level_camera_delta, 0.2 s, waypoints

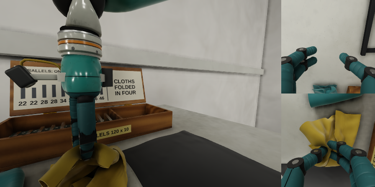R -92 111 186, -1 100 1, -50 -2 87, 0, tips 0 -9 146, 12 6 147, -12 6 146. L -500 46 -35, -1 100 1, -51 -1 86, 44, tips 0 31 146, 12 -30 147, -12 -30 146. Base. Head -30 6. Camera 192, 0 11 99, 100 0 0

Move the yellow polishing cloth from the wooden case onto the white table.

R508516487500500500500t500510495i500492497m500493497 L500500500500500500499t500500500i500500500m500500500 B500500500
